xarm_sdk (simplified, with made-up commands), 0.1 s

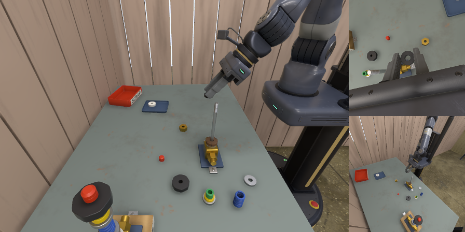R 477 224 203, 63 -2 -77, -3 -100 0, 28. Base. Camera 567 712 444, 4 -83 -56, -100 -2 -3
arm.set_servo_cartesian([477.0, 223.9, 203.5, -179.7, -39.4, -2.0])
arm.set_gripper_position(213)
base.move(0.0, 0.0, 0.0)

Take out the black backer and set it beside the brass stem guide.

arm.set_servo_cartesian([480.3, 192.4, 156.8, -180.1, -39.6, -5.5])
arm.set_gripper_position(7)
base.move(-0.1, 0.1, 0.0)
